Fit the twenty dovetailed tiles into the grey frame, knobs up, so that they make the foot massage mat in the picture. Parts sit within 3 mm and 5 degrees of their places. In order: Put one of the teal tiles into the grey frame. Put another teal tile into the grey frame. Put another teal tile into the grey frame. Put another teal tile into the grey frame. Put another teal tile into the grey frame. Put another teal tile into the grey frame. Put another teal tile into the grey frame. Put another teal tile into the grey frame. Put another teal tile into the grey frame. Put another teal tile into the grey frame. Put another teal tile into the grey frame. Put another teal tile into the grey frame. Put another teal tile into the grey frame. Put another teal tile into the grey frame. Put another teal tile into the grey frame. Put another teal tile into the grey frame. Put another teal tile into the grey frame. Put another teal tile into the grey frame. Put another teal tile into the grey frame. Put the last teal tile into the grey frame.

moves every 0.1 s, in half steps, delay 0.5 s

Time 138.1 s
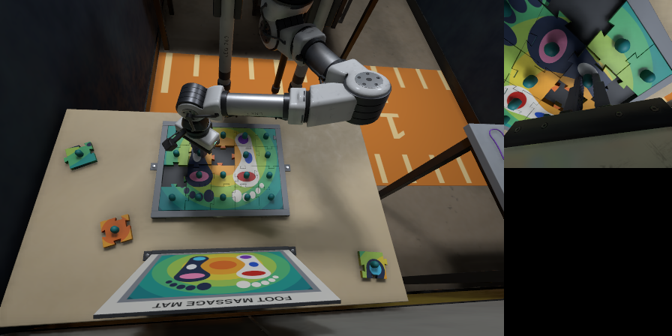C563 R479672343500600500415500553017e568597341

hold
hold
hold
hold
R500496500500500500509
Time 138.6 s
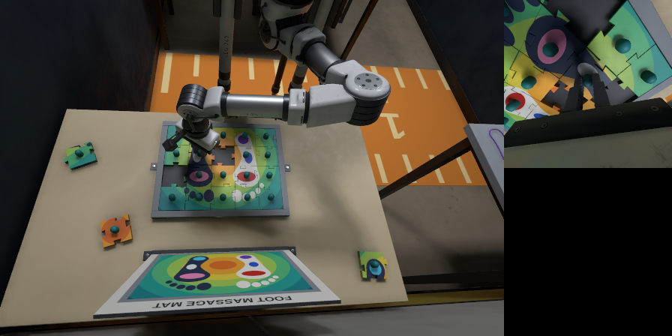C563 R479674343500600500415500553017e568598341

R496474500
R483452497500498500500
R444446495500492500500
R402454493499488498500
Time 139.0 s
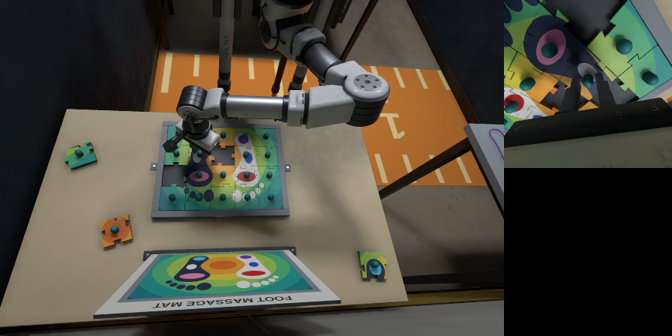C563 R479674343500600500415500553027e568598341

R371472493499484498500
R360490494500482500500
R357500492500482500500
R356502490500482500500
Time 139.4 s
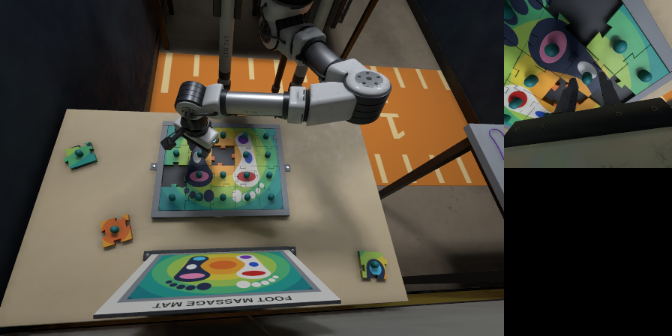C563 R476668343500600500414500552036e564594340

R355502493500480500500
R357502492501480502500
R356502490499482503500
R360502488498482501500
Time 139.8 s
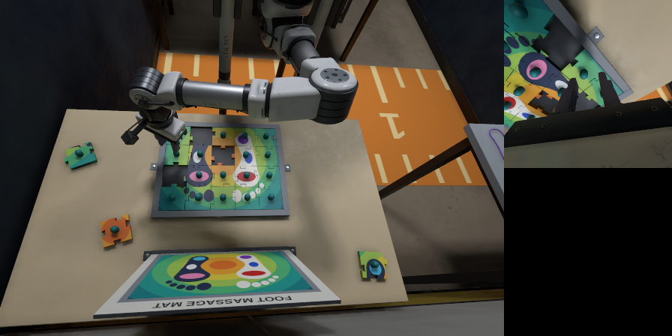C563 R450663342500600500409500542036e537593335

R372506491498484501500
R393514491498486501500
R423520494498490501500
R453522495498492501500
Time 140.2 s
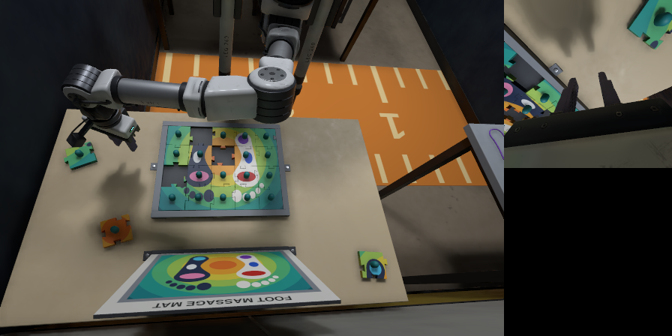C563 R421663340501600501404500529036e508596338

R478514496
R494506496
hold
hold
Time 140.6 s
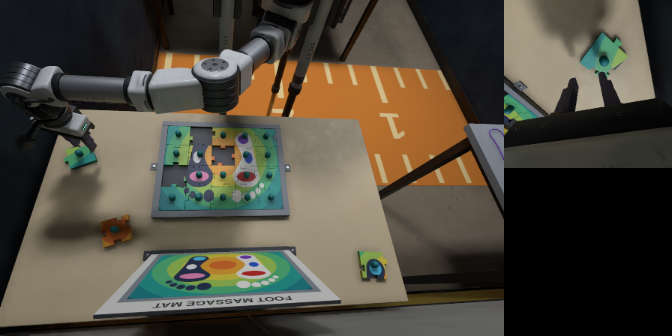C563 R397664339501600501402500519036e485602347

hold
R500524500
R500544500500500500491
R500546500
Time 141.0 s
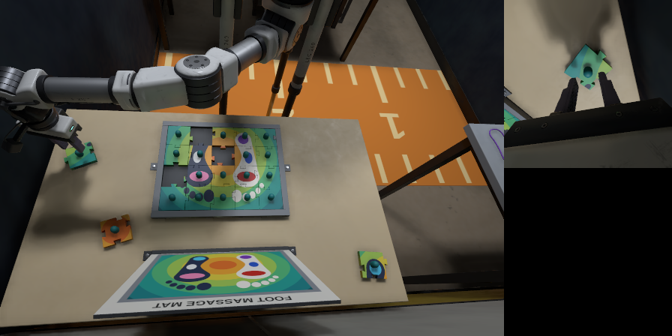C563 R392666338500600500401500516036e483603348

R499528498
R500514500
hold
hold
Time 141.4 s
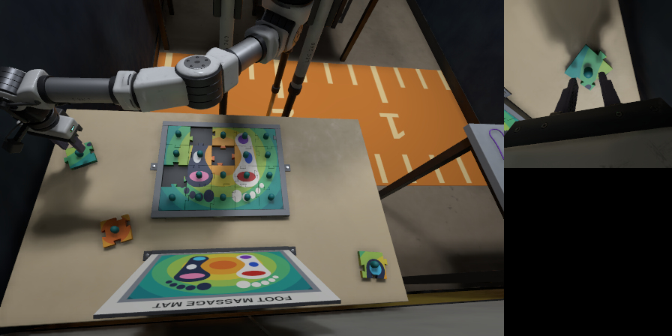C563 R393669339500600500401500516036e483605348

R500500500500500500473
hold
hold
hold
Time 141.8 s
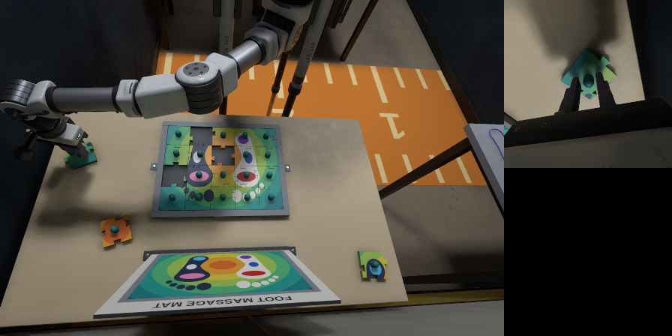C563 R393674338500600500401500516027e483607348

hold
hold
R502474499500502500500
R508448498500508500500
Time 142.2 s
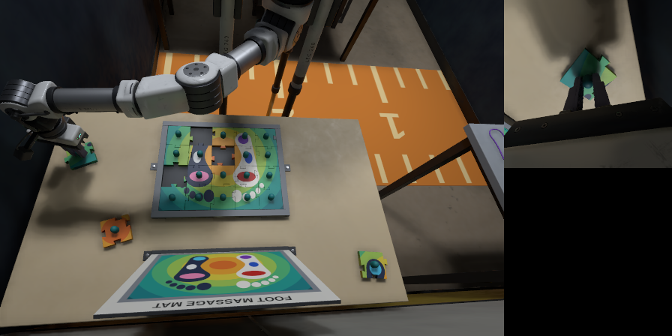C563 R393674338500600500401500516017e483607348

R532430493500528500500
R563436488500552500500
R596456481501578502500
R616478477501594502500
R626494474500604500500
R627498476500606500500
R627500476500606500500
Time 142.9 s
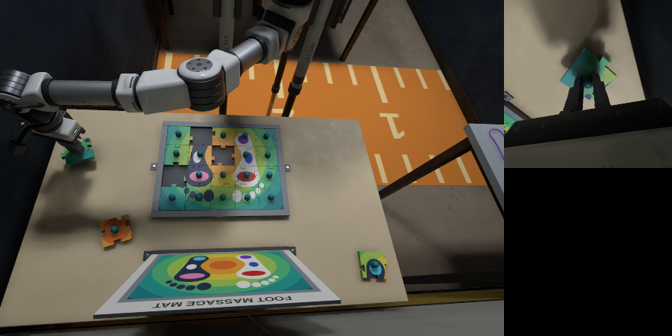C563 R397664338500600500404500529017e489601345

R629500475502606499500e627518481
R629502475502608499500e622520490
R625508477500604500500
R609520481500592500500
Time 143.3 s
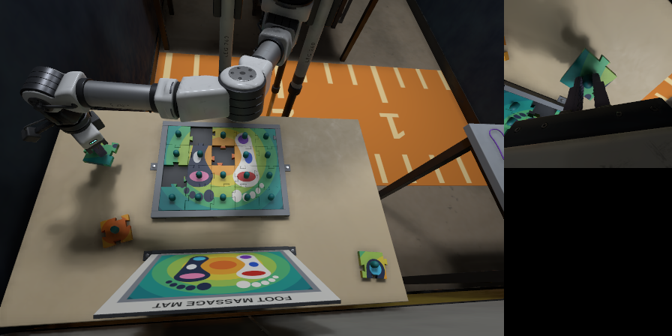C563 R420660333499600499442500582017e514598336

R588534483499574498500
R555542488499546498500
R529538495500524500500
R511524499
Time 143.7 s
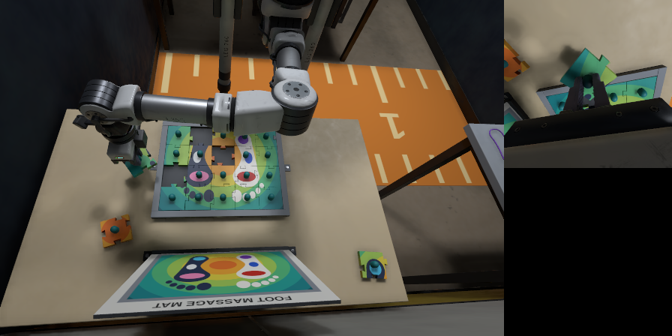C563 R445660328499600500513500599017e540601333

hold
hold
hold
R500502500499500498500
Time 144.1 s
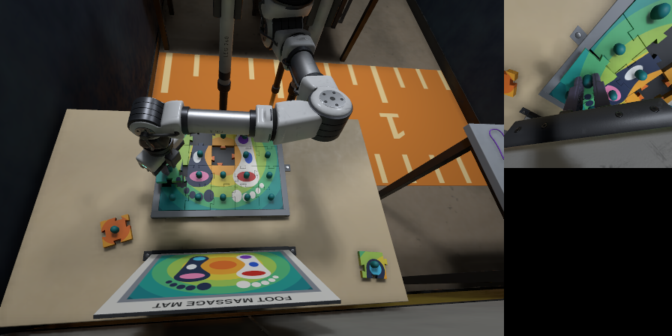C563 R461667325500600500554500584017e552606334

R502506499498500496500
R502514499
R500516500
R500512500
R500510500500500500500
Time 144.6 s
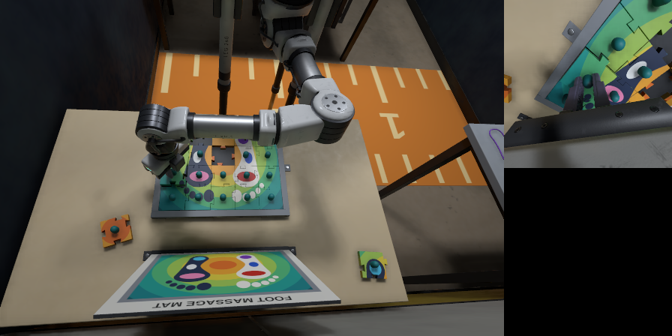C563 R461669325500600500556500583017e552606334

hold
hold
R500496500
R500488500
